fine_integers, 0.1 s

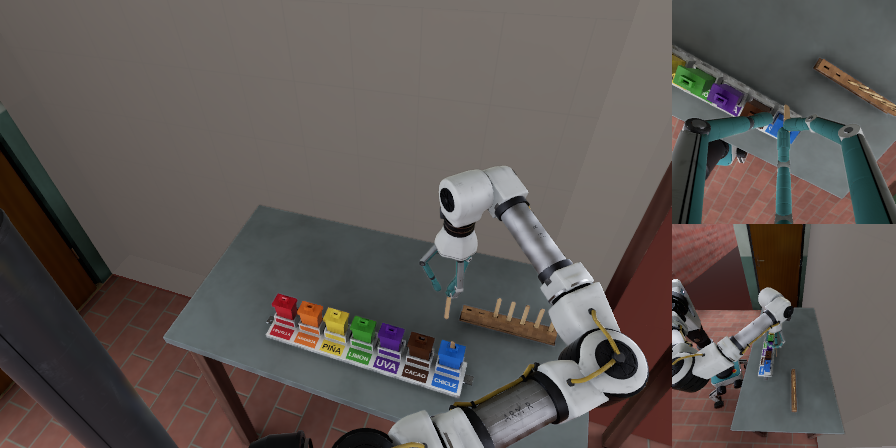R 472 -433 241, 1 2 -100, -42 -91 -2, 9, tips 0 -22 200, 5 3 199, -5 2 198. Base. Camera -189 -214 1131, 71 2 -70, -6 -99 -8
47229,-43292,24085,-30477,6764,-98,931,0,-2191,19982,533,292,19889,-467,227,19843,0,0,0

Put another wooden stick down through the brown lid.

44368,-38244,24949,-30366,6727,-31,1149,0,-2185,19985,-662,152,19476,765,202,19430,-10,-14,0
